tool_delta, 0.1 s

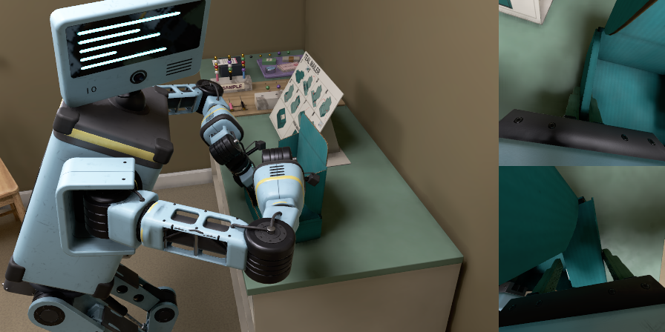R 59 836 1079, 9 97 22, 25 19 -95, 75. L 12 892 1282, 55 82 14, 24 0 -97, 9. Base. Camera 918, -2 53 85, 100 5 0

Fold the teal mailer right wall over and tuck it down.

R497502511497500500497 L499500504500502500498 B500500500
